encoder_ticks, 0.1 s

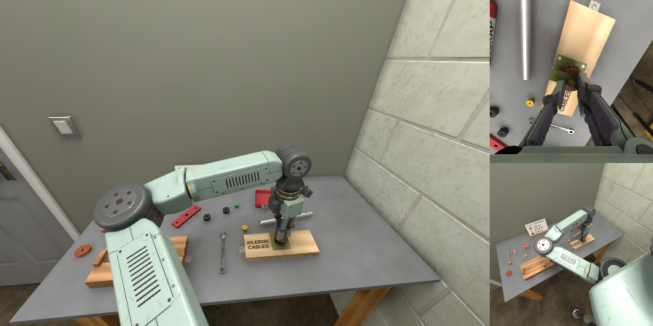R joints -45 99 76 120 75 98 -11, 611 -112 90, 0 0 -100, -92 -40 0, 20. Torso joints 599. Base. Camera 246 0 548, 86 0 -51, 0 -100 0
1535,3175,2907,3416,2897,3161,1923,20,599,0,0,2048

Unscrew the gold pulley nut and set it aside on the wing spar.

1536,3169,2905,3412,2902,3168,2233,20,599,0,0,2048
